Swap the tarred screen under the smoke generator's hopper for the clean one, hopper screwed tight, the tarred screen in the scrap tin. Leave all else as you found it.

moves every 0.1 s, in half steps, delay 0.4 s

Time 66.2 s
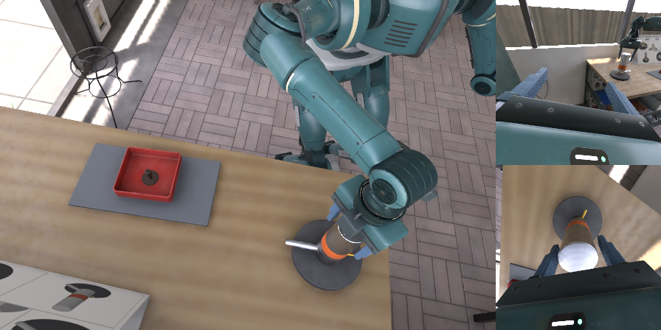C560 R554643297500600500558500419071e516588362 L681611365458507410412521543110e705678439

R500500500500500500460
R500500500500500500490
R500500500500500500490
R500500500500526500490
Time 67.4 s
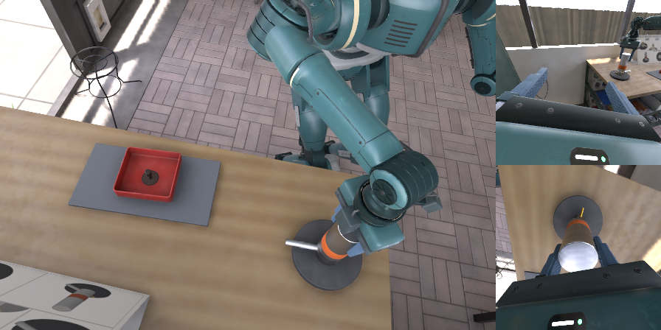C560 R553643297499600501520501402056e517585363 L682611365458507410412521543110e705678439

R502498495496618500500
R502498495496618500500e506486503
R501498493496618500500
R501498493496618500500
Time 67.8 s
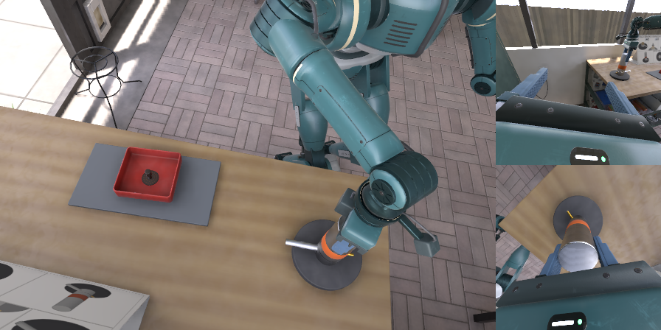C560 R554643298500600502439501421056e519583363 L681611365458507410412521543110e705678439

R501498493496618500500
R499498494497620502500
R499498494497620502500e505494502
R498498492497618502500
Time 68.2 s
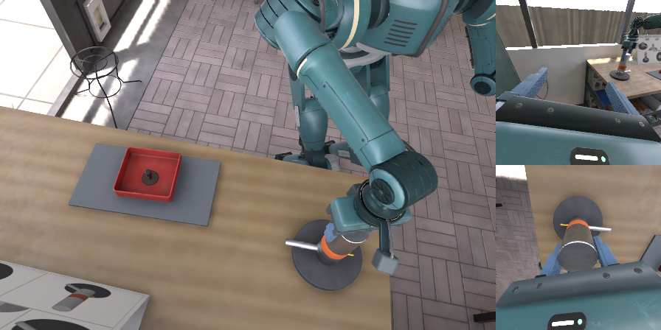C560 R554643298501600502400501495056e520580364 L682611365458507410412521543110e705678439

R497498495497618502500e500500500
R497498495497618502500e500500500
R497498495497618499500e497502499
R497498495497618499500e500498500
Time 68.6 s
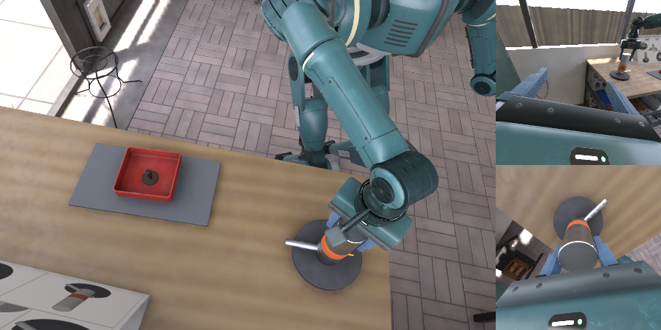C560 R554644298501600501432500573056e523577364 L682611365458507410412521543110e705678440

R498498497497618499500
R496498497496592500500
R497498499496548500500
hold
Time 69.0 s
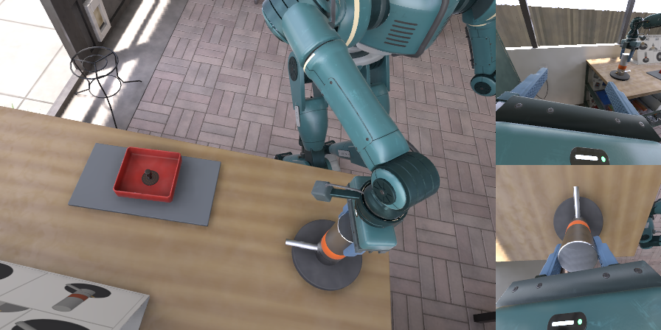C560 R555644297500600501512499599056e523577364 L682611365458507410412521543110e705678439

hold
hold
R497498499498498501515
hold
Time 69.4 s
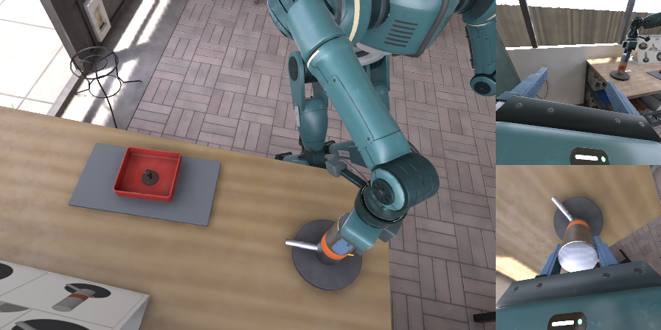C560 R555644297501600501561499579056e525575365 L682611365458507410412521543110e705678440

hold
hold
hold
hold
R500500500498474501500
